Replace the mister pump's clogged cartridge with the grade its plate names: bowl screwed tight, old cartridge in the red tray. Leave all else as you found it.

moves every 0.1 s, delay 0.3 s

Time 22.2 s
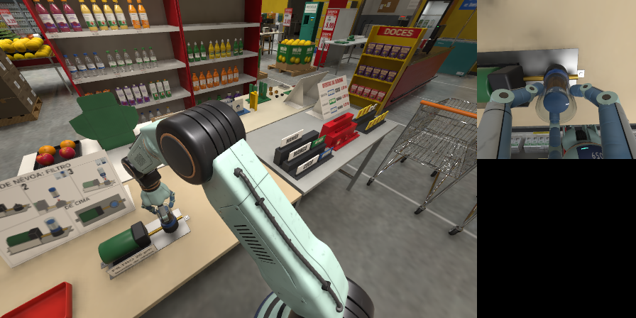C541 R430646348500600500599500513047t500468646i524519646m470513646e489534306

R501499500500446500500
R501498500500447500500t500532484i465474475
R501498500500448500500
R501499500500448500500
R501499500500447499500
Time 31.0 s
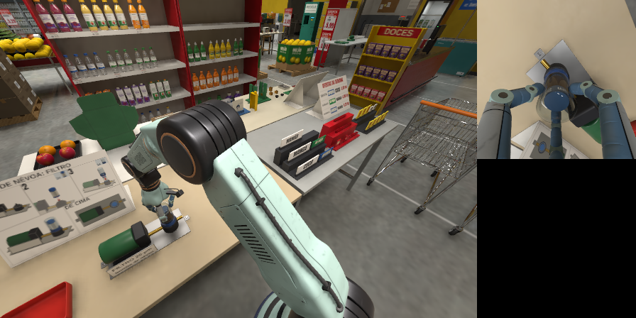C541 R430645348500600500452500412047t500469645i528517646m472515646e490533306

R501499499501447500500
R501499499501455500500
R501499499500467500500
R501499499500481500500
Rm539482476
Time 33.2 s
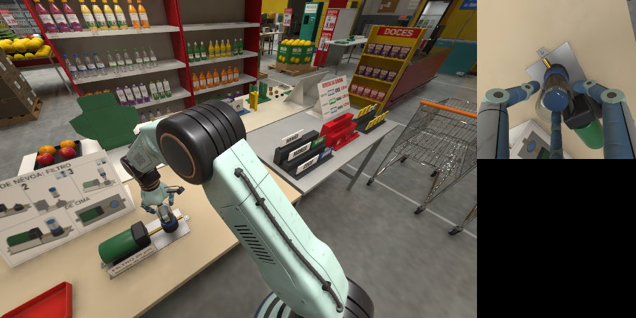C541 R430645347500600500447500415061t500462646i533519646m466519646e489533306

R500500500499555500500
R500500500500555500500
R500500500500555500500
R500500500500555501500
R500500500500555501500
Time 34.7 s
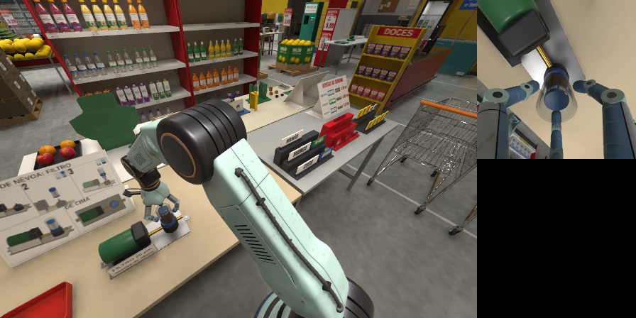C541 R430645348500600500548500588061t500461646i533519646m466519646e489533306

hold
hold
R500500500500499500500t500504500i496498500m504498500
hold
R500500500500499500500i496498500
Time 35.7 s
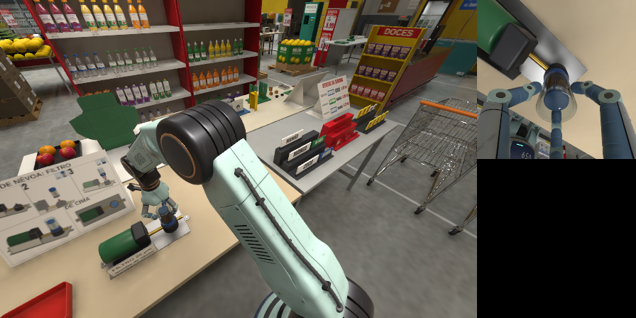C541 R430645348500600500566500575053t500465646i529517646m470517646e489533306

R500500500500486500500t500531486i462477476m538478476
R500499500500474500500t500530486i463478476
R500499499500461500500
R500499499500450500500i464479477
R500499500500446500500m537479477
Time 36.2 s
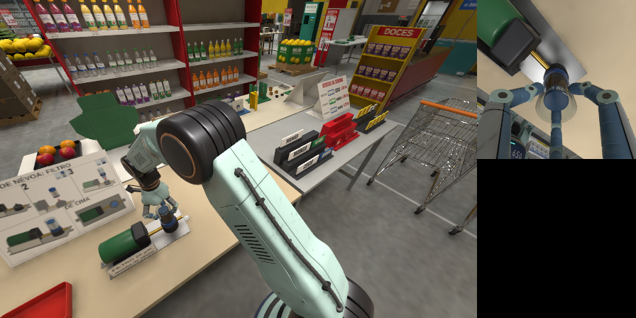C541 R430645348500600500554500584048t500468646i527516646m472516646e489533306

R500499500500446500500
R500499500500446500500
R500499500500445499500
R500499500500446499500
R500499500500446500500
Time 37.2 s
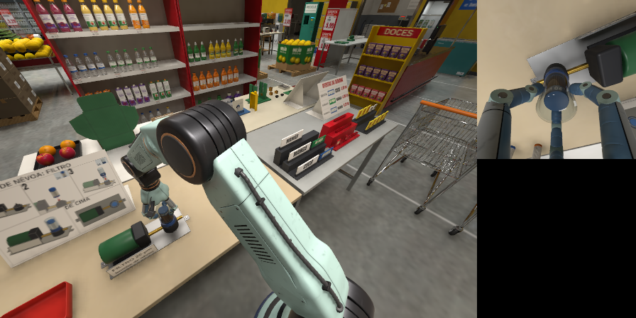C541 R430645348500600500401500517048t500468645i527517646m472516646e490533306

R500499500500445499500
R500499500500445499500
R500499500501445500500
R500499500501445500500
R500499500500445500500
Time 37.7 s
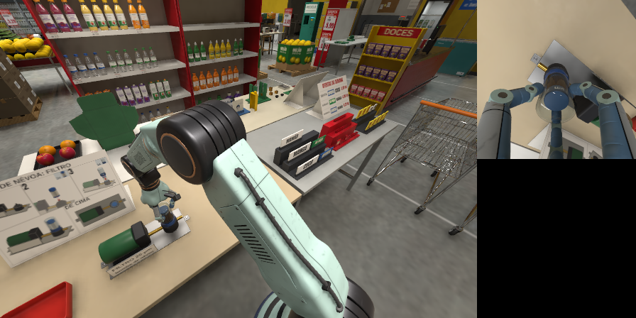C541 R430645348500600499434500425048t500468645i527517646m472516646e489534306

R500499500500446500500
R500499499501448500500
R500499499501455500500
R500499500500467500500
R500499500500481500500
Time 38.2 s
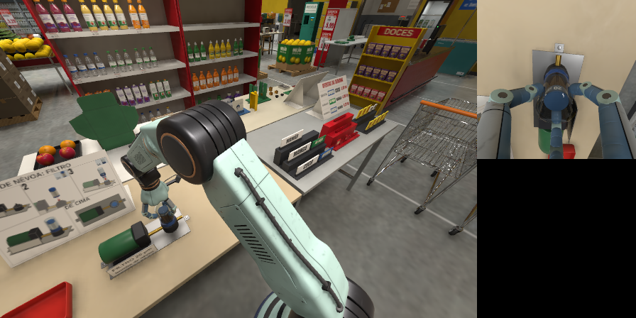C541 R430645347500600500530500405048t500468645i527517646m472516646e489533306

hold
hold
hold
hold
R500498499
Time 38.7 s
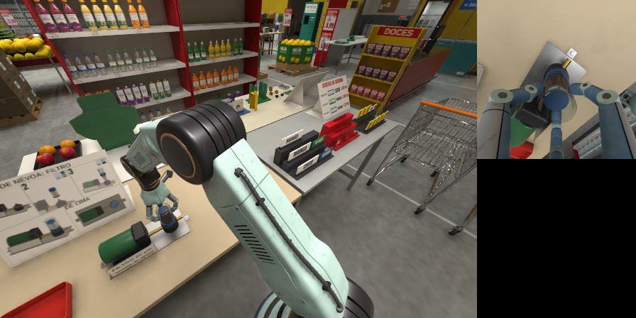C541 R430645348500600500566500425048t500468645i527516646m472516646e489533306

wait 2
Rt500515494i480488491m521489491
R500498499500501500500t500499500i499500500m501500500
Rt500498500i502501500m498501500
R500499499500503500500t500497500i503502500m497502500
R500499499500512501500t500497500i502502500m497502500
R500500500500524501500
R500500500500538500500t500499500
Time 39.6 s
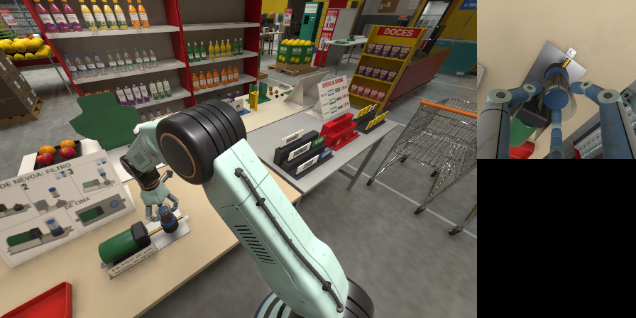C541 R430644347500600500565500424053t500465646i529517646m471517646e490533306

R500500500500549500500i502501500m498501500
R500500500500555500500t500499500i503501500
R500500500500555500500
R500500500500555500500
R500500500500555500500
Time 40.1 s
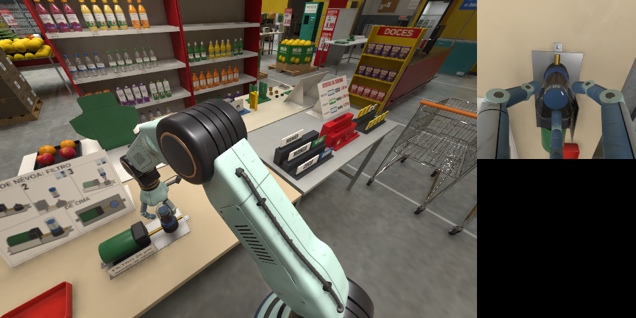C541 R430644347500600500506500400058t500463646i531519646m468519646e490533306

R500500500499555500500
R500500500499555500500t500499501
R500500500500555500500
R499500500500555501500
R499500500500555501500
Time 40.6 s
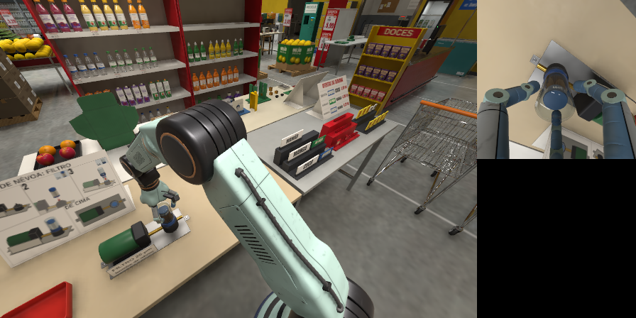C541 R430644347500600500417500444061t500462646i533519646m467519646e490533306

R500500500500555500500
R500500500500554500500
R500500500500554500500
R500500500500554500500
R500500500500555501500
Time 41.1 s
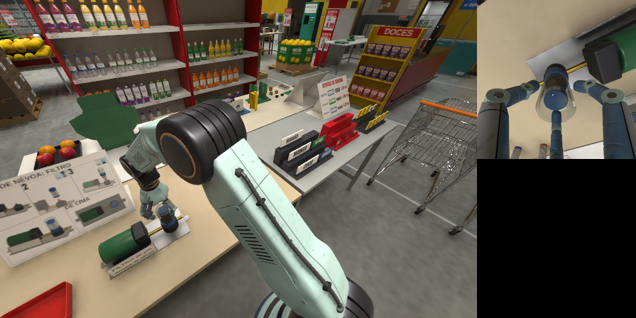C541 R429644347500600500410500543062t500461647i533519646m467519646e490533306

R500500500500555501500
R501500500500556500500
R500500500499554500500
R500500500500553501500
R500500500500545500500
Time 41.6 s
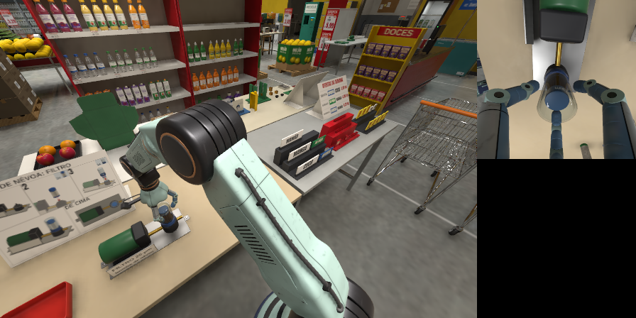C541 R429644347500600500491500600062t500461647i533519646m467519646e490533306

R500500500500533500500
R500500500500518500500
hold
hold
hold
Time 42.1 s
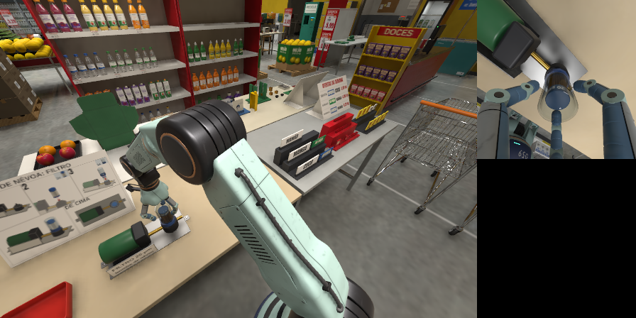C541 R429644347500600500563500578062t500461647i533519646m467519646e489533306

hold
hold
R500501501
hold
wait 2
Rt500505500i496498501m504498501
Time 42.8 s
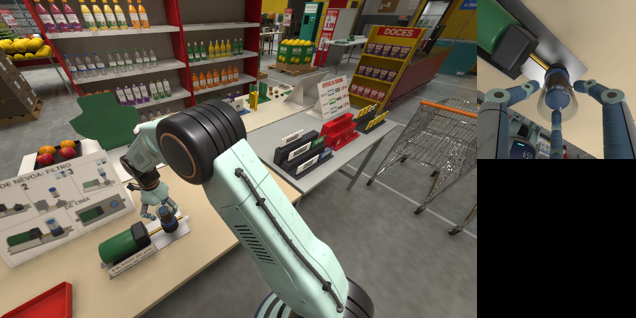C541 R430645347500600500567500574062t500461647i533519646m467519646e489533306

R500500500500499500500
Rt500506500i496497500m504498500
R500500500500499500500t500506500i495497500m505497500
Rt500506500i499499500m505497500
R500500500500499500500t500506498i492495497m508495498
Rt500518493i476486489m523487490
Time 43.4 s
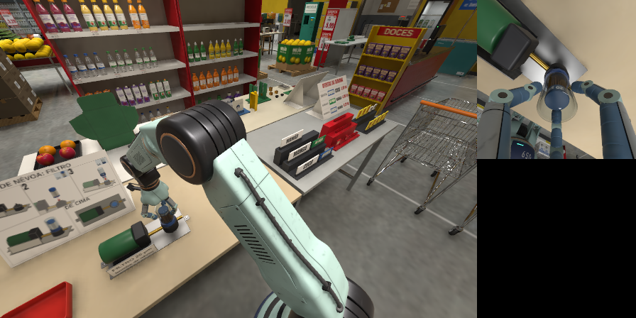C541 R430645347500600500566500575054t500466647i530518647m470517647e489533306

R500500500500497500500t500529486i463479478m535480478
R500500500500487500500t500532484i461477475m538478475
R500499500500474500500
R500499500500461500500
R500499500500450500500
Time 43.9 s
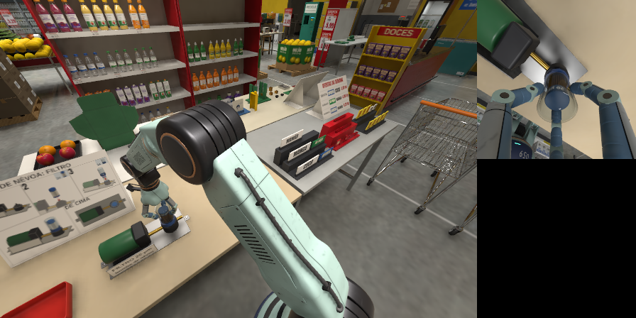C541 R430645347500600500562500578048t500469646i528517646m472516646e489533306

R500498500500446500500t500530485i463475476
R500498500500446500500
R500498500500446500500
R500498500500446500500m539480476
R500498500500445500500
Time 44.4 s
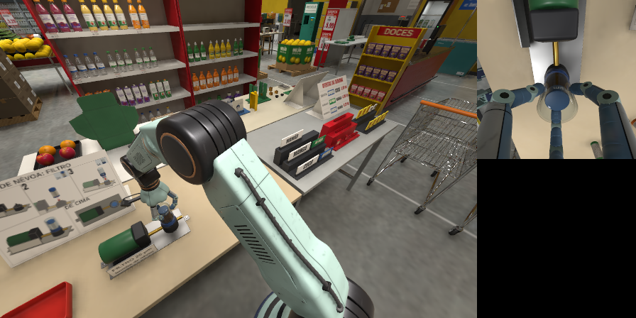C541 R430645347500600500483500599047t500469646i527518646m472515646e490533306

R500498500500445500500
R499498500500445500500
R499498500500445500500
R499498500501446500500
R499499499501446500500
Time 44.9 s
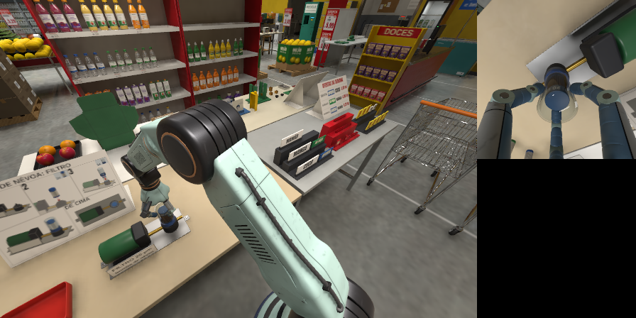C541 R430645347500600500407500537047t500469646i527517646m472516646e490533306

R499498499500446500500
R499498499500445499500
R499499499501446500500
R500499499500445500500
R500498499500445500500
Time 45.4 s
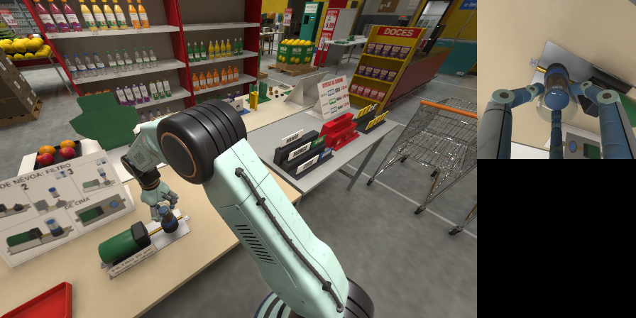C541 R430645348500600500420500440047t500469646i528517646m473516646e490533306

R500499499500445500500
R500499499501445500500
R500498499501447500500
R500498499500455500500
R500499499500467500500i463476476m538480476
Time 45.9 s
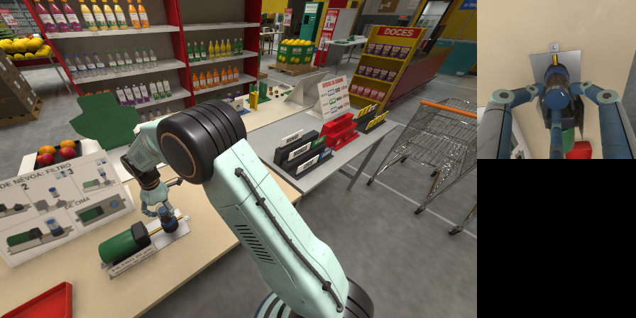C541 R429644348500600500511500401047t500469646i528517646m473516646e490533306

R500498500500482500500
R500496500
R500496500
hold
hold
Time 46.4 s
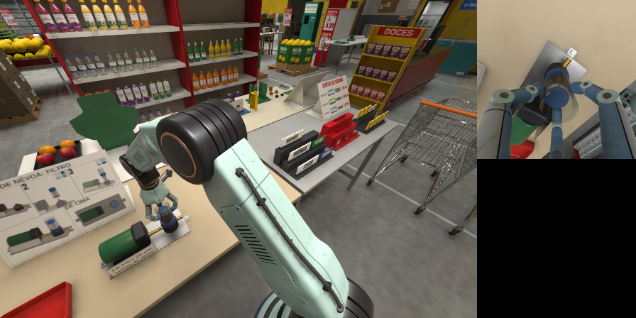C541 R429643347500600500566500425047t500469646i528516646m473516646e490533306

hold
R500492500
R500482500
R501471500
R501463499
R503455498
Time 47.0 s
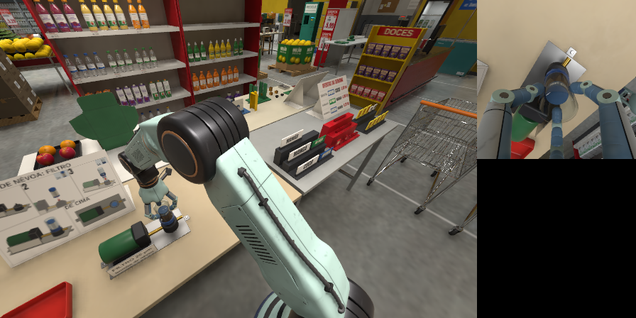C541 R429642347500600500566500425047t500469646i529516646m474516646e491532305

R507455495500502500500
R520467484500506500500
R533484474500509499500
R539495469500510499500
R539504469499511500500
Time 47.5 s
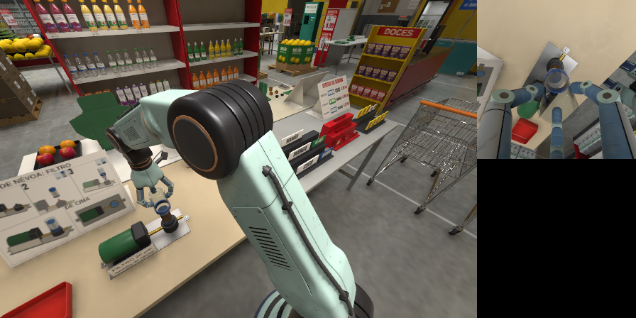C541 R432619346499600500564501423047t500469646i529516646m474516646e498524300

R535517472499510500500
R530530477500508499500
R518541486500505499500m537479476
R508548494
R502549499
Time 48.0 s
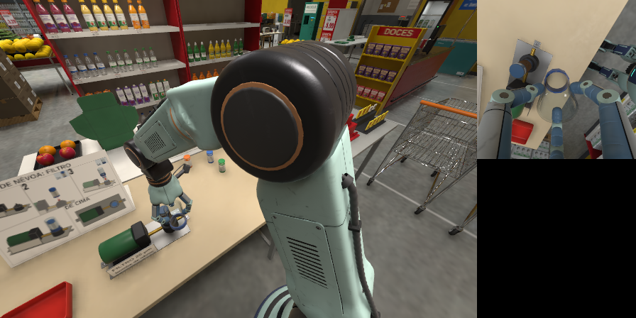C541 R451622330499600500549501413047t500469646i529516646m474516646e513513289

R500544500
R500535500
R500525500
R500513500
hold
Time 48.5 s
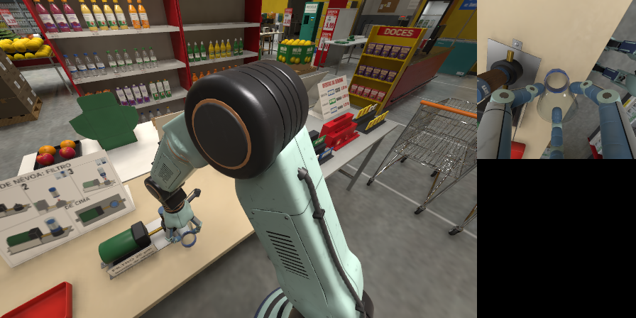C541 R455646327501600500546500411047t500469646i529516646m474516646e505518294

hold
hold
hold
hold
hold
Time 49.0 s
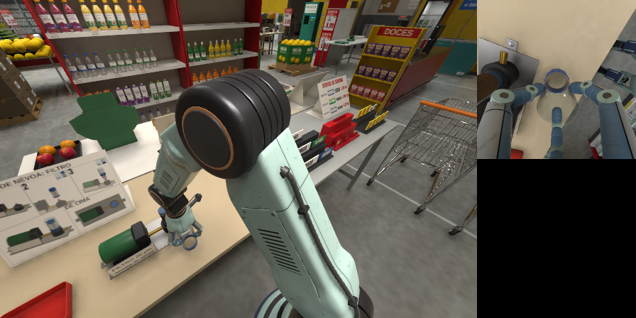C541 R455651328500600500546500411047t500469646i529516646m474516646e502521297

R500507500
R500514500
R500513500
R500509500i462477476m536478476
R501507500
R501506500
hold
R500503500
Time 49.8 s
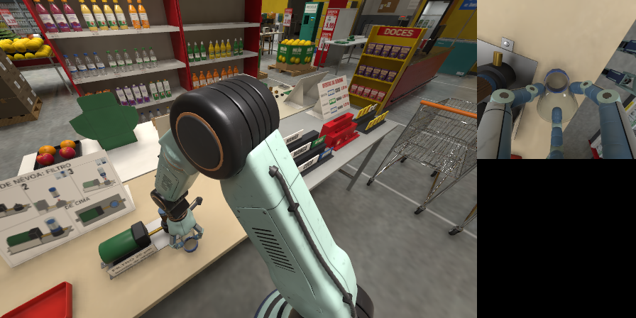C541 R455656327500600500546500411047t500469646i528516646m473516646e499523299

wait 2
R500502500t500516494i479487491m521488491
Rt500501500i499500500m501500500
R500501500t500498500i502501500m498501500
R500500500t500496500i503502500m497502500
R500494500t500490500i508504500m491505500
R500485500t500487500i511506500m488507500
R501478500t500491500i507504500m492505500
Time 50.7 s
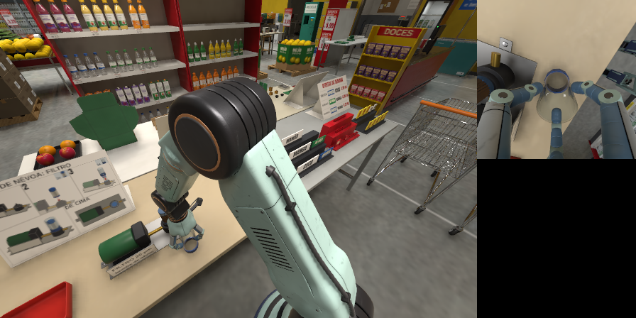C541 R455657328500600500546500411051t500467646i530518647m471517646e498524299

R500475500500501500500t500497500
R495468503501504502500
R489463508502507504500
R484469513503511506500
R480480516504514508500
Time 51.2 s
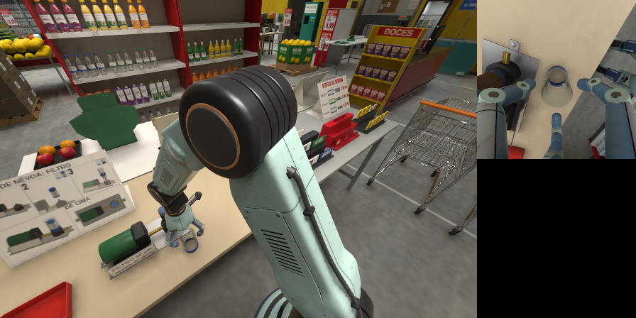C541 R455647328500600501545501411075t500455646i539523647m461523646e503520296

R477487518505515509500
R477491518505515510500
R477494518504516510500
R478496517503516511500
R478497517503515511500
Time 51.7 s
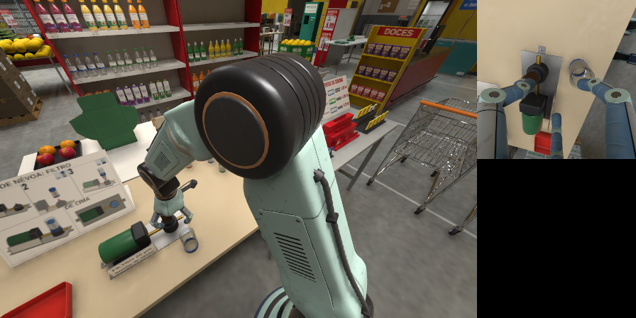C541 R446635335489599508525511404074t500455646i539523647m461523646e508516292

R480498516503513510500
R484500512502510508500
R489500509501507506500
R494500505501504504500
hold
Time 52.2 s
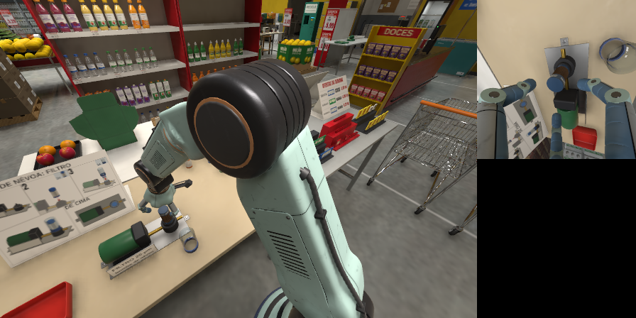C541 R432632345473594520492519402074t500455646i539523647m461523646e506518294

hold
hold
hold
hold
hold
R500511500t500505500i496497500m504497500
